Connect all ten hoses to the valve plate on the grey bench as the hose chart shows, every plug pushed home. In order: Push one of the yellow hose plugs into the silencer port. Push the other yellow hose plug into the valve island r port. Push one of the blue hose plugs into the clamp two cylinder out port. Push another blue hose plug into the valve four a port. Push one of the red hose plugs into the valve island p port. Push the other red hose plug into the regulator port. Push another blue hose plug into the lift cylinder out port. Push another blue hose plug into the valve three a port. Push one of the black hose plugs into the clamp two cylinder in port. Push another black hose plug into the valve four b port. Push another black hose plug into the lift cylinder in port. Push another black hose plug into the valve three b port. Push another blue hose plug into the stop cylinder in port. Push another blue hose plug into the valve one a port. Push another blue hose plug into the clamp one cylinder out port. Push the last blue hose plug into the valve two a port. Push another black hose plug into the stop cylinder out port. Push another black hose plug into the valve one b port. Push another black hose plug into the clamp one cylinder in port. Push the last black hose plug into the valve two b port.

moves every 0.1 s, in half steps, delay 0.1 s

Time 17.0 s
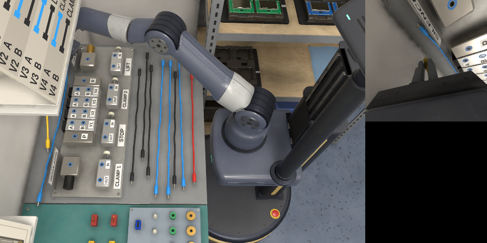C561 R394745440461591484588532464011e495677417

R516474520468518500500
R525472523470518500500
R535470527472520500500
R547474528473524503500
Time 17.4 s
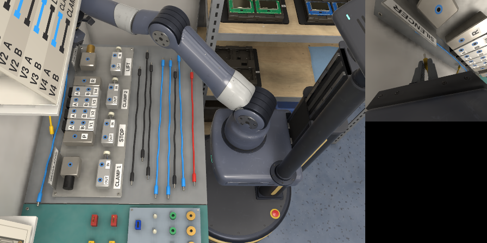C561 R398739445458585469581521445011e497678424

R557484530475526505500
R557500530477526505500
R553518527477526505500
R546532522477526505500
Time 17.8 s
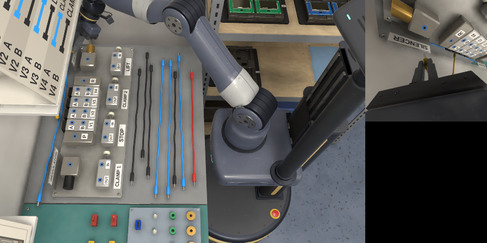C561 R410738452448577463568511427011e507669428

R538542521477526507500
R528542518481522508500
R521534513485516506500
R511518506492510503500
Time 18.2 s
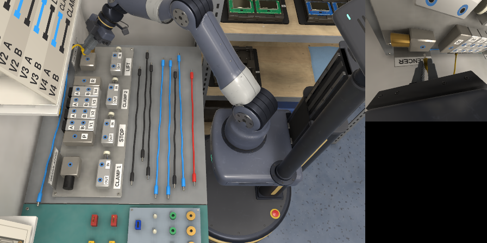C561 R417747456437568462553502415011e512667431

hold
hold
hold
hold
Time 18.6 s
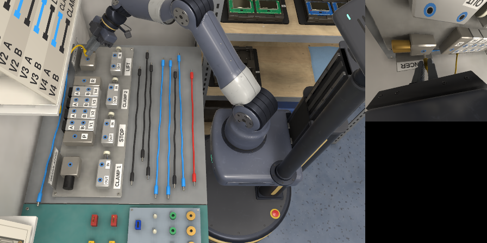C561 R418748457436567462551500414011e512667432

hold
hold
R502502500499500504500
R502504500499500506500
